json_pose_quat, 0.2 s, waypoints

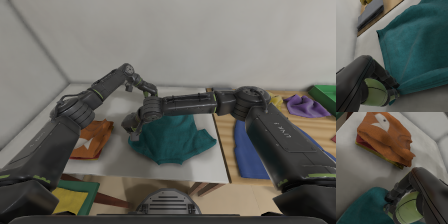R 382 157 826, 0 1 -100, 30 95 1, 0, tips 15 33 123, 21 47 125, 5 46 125, -13 47 122, -28 49 109. L 617 102 809, 0 1 -100, -12 99 1, 0, tips 14 -38 125, 21 -52 126, 3 -51 126, -13 -47 121, -28 -49 109. Base. Camera 102 1 1298, 66 0 -75, 0 -100 0
{"right": {"position": [0.382, 0.157, 0.826], "rotation": [0.001, -0.154, -0.988, -0.006], "gripper": 0.000, "thumb": [0.015, 0.033, 0.123], "index": [0.021, 0.047, 0.125], "middle": [0.005, 0.046, 0.125], "ring": [-0.013, 0.047, 0.122], "little": [-0.028, 0.049, 0.109]}, "left": {"position": [0.617, 0.102, 0.809], "rotation": [0.001, -0.061, 0.998, 0.003], "gripper": 0.000, "thumb": [0.014, -0.038, 0.125], "index": [0.021, -0.052, 0.126], "middle": [0.003, -0.051, 0.126], "ring": [-0.013, -0.047, 0.121], "little": [-0.028, -0.049, 0.109]}, "base": [0.000, 0.000, 0.000]}

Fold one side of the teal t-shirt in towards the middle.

{"right": {"position": [0.382, 0.147, 0.838], "rotation": [-0.002, -0.141, -0.990, -0.015], "thumb": [0.019, 0.066, 0.108], "index": [0.019, 0.028, 0.114], "middle": [0.005, 0.036, 0.119]}, "left": {"position": [0.618, 0.099, 0.814], "rotation": [0.001, -0.061, 0.998, 0.016], "thumb": [0.020, -0.079, 0.104], "index": [0.019, -0.029, 0.115], "middle": [0.005, -0.040, 0.120], "little": [-0.028, -0.048, 0.109]}}
